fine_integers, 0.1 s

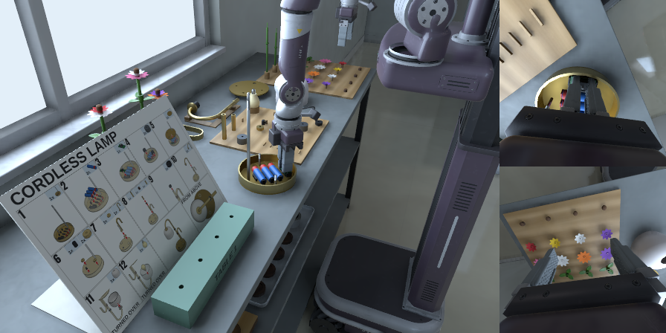R 340 -413 988, 0 0 -100, 0 100 0, 94. L 318 290 827, 0 -1 -100, -71 70 -1, 14. Base. Camera 25 1161 1421, 35 -76 -55, -91 -42 0
33956,-41336,98797,2,-31403,-23,9400,31756,28990,82716,12093,-28965,116,1364,0,0,0

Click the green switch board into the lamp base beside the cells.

33998,-41290,98787,2,-31395,-19,9400,31864,28959,82945,12098,-28946,137,701,-18,23,1
